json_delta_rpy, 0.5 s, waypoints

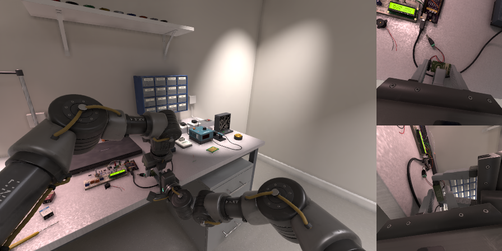R 692 238 798, 71 71 0, 0 0 100, 27. L 698 249 805, 33 33 -88, 71 -71 0, 52. Camera 142 14 1219, 93 14 -33, 15 -99 0

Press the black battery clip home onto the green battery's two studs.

{"right": {"position": {"x": -7.7, "y": -8.2, "z": -0.1}, "grip": 0.27}, "left": {"position": {"x": 16.2, "y": 13.5, "z": 0.4}, "rotation": {"roll": 0.0, "pitch": 0.0, "yaw": -1.7}, "grip": 0.42}}
